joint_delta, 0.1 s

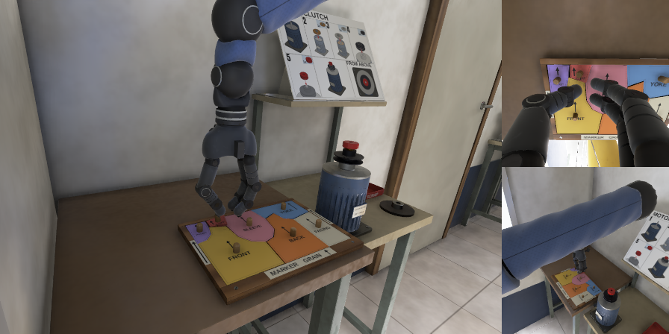R joints 105 25 -127 104 -58 6 -81, 741 -115 63, 0 0 -100, -39 -92 0, 13, tips 0 -18 176, 15 18 178, -15 19 178. Torso joints 724. Camera 383 280 337, 57 -75 -32, -78 -62 6

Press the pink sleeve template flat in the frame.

R496501499500504492500499t500501500i500498500m500498500
